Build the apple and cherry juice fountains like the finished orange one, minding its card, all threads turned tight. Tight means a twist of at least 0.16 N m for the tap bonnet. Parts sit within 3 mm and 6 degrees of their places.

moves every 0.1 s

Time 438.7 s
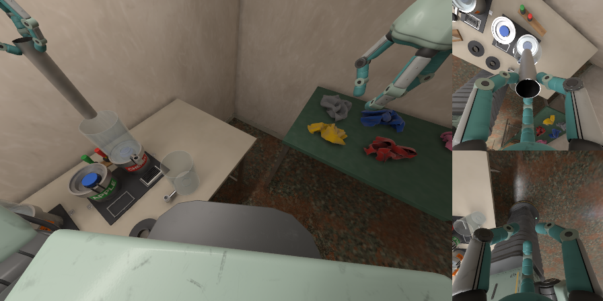C554 R573543315500600500550500413032t500476647i521512646m479512646e625511277 L384534354500600500457500590034t500525646i521487646m478488646e389494285

hold
L501514497501500499500
L502532497501500498500
L501551497501500497500
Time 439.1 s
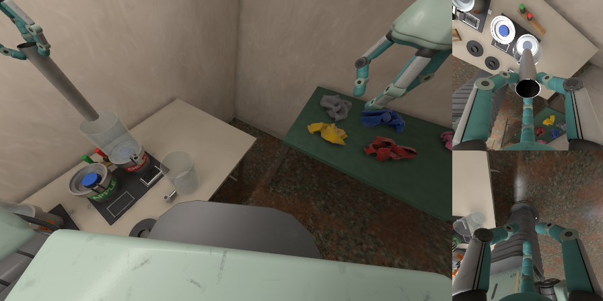C554 R572543315500600500550500413032t500476647i521512646m479512646e625511277 L384538353500600500457500590034t500525646i521488646m478488646e386496284

L501562498
L500568498e473540499
L501570498e476540501
L502568498e480539502
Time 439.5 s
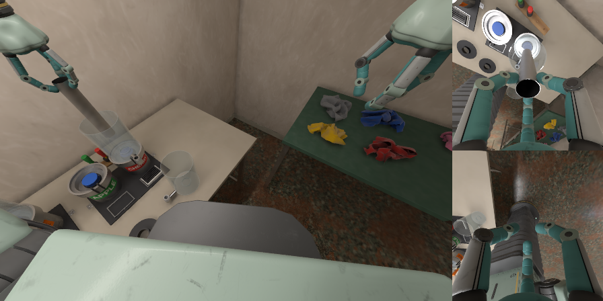C554 R573543315500600500550500413032t500476647i521512646m479512646e625511277 L384561353502600501457500590034t500525646i521488646m478488646e376509282

L502563498
L502552498
L501540497
L501523497
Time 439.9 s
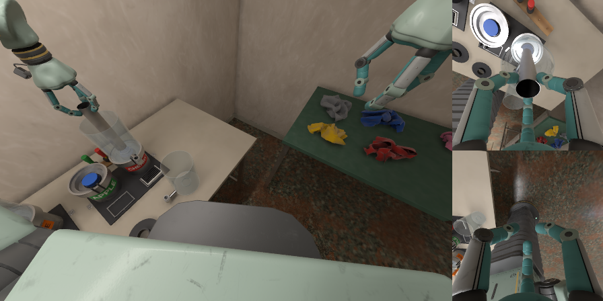C554 R573543315500600500550500413032t500476647i521512646m479512646e625511277 L384581353502600501457500590034t500525646i521488646m478488646e372519282

hold
hold
hold
hold
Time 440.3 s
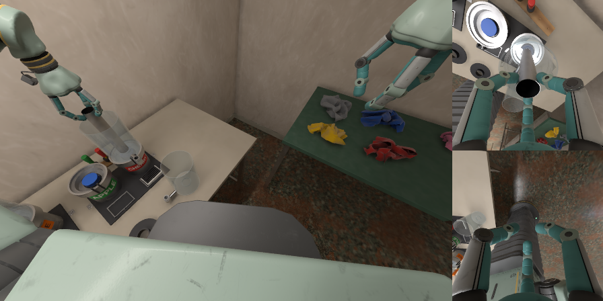C554 R573543315500600500550500413032t500476647i521512646m479512646e625511277 L384584353502600501457500590034t500525646i521488646m478488646e371520282

hold
L501498499
Lt499484494i484511492
hold
hold
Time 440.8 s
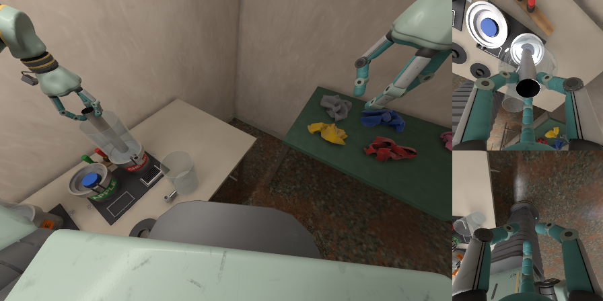C554 R573543315500600500550500413032t500476647i521512646m479512646e625511277 L384584353503600501457500590034t500525646i521488646m478488646e371520282

hold
hold
L502497499t499483493
hold
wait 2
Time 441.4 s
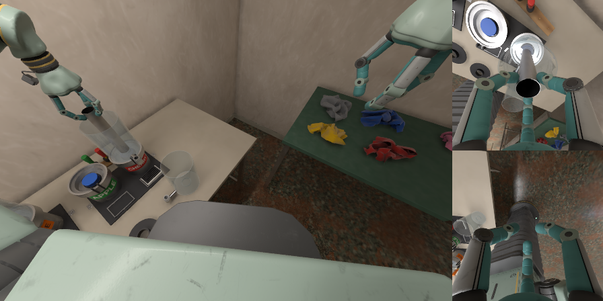C554 R573543315500600500550500413032t500476647i521512646m479512646e625511277 L384584353503600501457500590034t500525646i521488646m478488646e371520283

L501497499501500501500
L501499499502500502500
L501505499
L502510498
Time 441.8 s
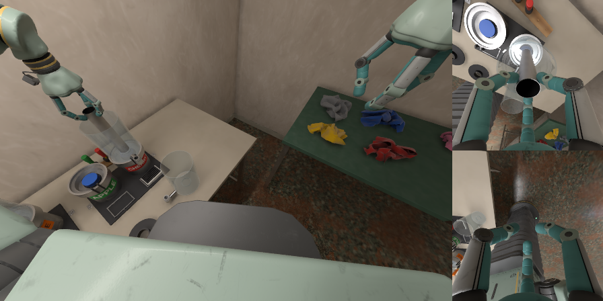C554 R573543315500600500550500413032t500476647i521512646m479512646e625511277 L384585354501600503457498590034t500525646i521488646m478488646e371520282

L501509498
L501504498
hold
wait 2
Lt499487495i488507495m515511493
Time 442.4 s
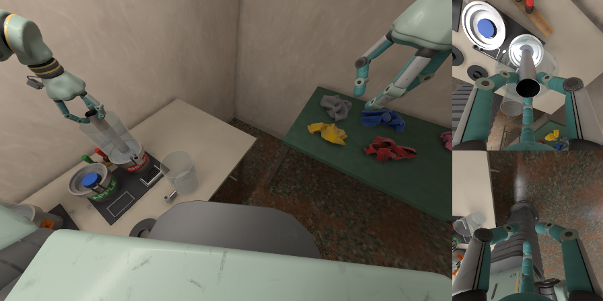C554 R573543315500600500550500413032t500476647i521512646m479512646e625511277 L384588353501600503457498590034t500525646i521488646m478488646e370522282

Lt500495499i496503499m505504498
L501497499t500501500i501500500m499500500
L501495499t500502500i502499500m498499500
L501488498t500503500i502499500m498499500
L501478498t500504500i503498500m497498500
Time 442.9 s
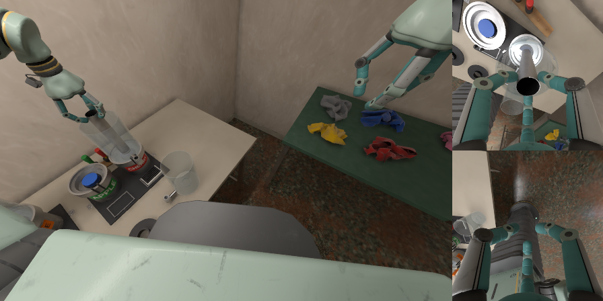C554 R573543315500600500550500413032t500476647i521512646m479512646e625511277 L384586353501600502457498590040t500529647i524487646m476487647e371521282

L501463498500498500500t500505500i505497500m495496500e506486501
L500450496500496500500
L498439493501494500500
L496434487501492500500t500501500
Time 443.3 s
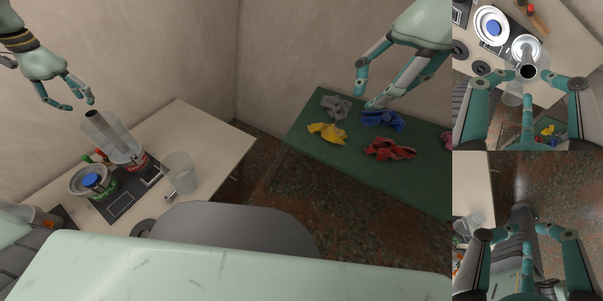C554 R573543315500600500550500413032t500476647i521512646m479512646e625511277 L384569352501600503453498588050t500533647i528484646m471483647e372515281

L490438475501491500500
L484446464501489500500
L476467451501488499500e483502460
L472487444501487499500
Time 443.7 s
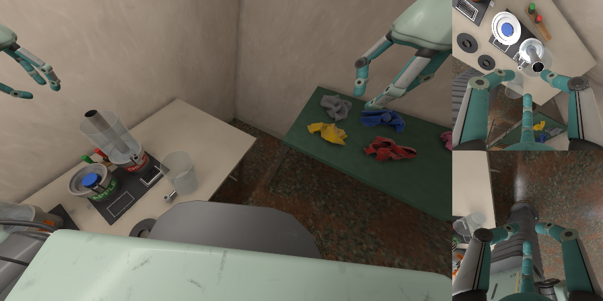C554 R572543315500600500550500413032t500476647i521512646m479512646e625511277 L377553340501600505442496581051t500534647i529484646m471483647e370509270

L472506445501487499500
L475516451501488499500e474542462
L479520459501489500500e478546470
L485519469500491500500e484542480
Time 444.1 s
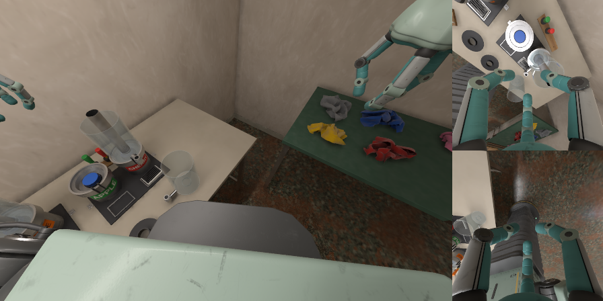C554 R573543316500600500550500413032t500476647i521512646m479512646e625511278 L370557326502600507432496573051t500534647i529484646m471483647e361522256

L489517477500493500500e489535485
L491515481500494500500
L491514483500495501500
L490513483500495501500
